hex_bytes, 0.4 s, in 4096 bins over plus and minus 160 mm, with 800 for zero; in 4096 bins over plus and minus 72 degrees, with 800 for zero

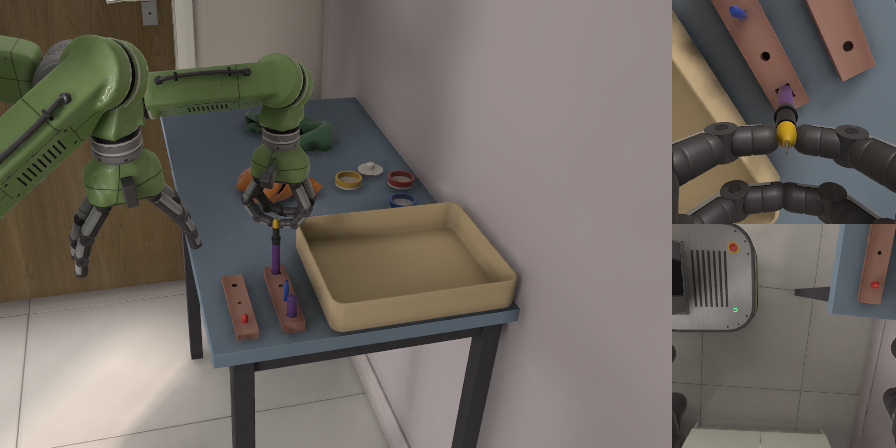R -236 555 819, 2 99 14, 91 -7 40, 126, tips 18 -74 147, 18 74 147, -18 74 147, -18 -74 147. L -63 674 1083, 0 100 0, -97 0 24, 6, tips 19 12 130, 18 -10 130, -18 -5 129, -18 6 129. Base. Camera 789, 3 53 85, 100 -5 0

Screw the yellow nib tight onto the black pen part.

80080080080080080000080080080080080080080080080080080080085F7518018067FFD99FFF800800800800800800800800800800800800800800800
